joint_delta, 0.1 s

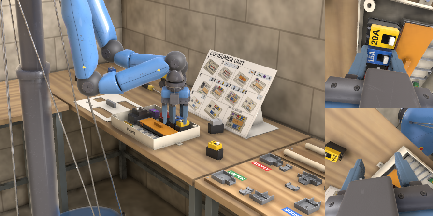R joints 10 0 113 0 -113 91, 415 -275 143, 0 0 -100, -98 19 0, 62. L joints -35 17 75 1 -93 -24, 454 -52 59, -1 -1 -100, -86 -51 1, 43. Torso joints 776. Base. Camera 195 -2025 850, 9 93 -35, 100 -10 0

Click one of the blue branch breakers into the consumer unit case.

R501505492500501499500 L497503468495531502491 B500500500
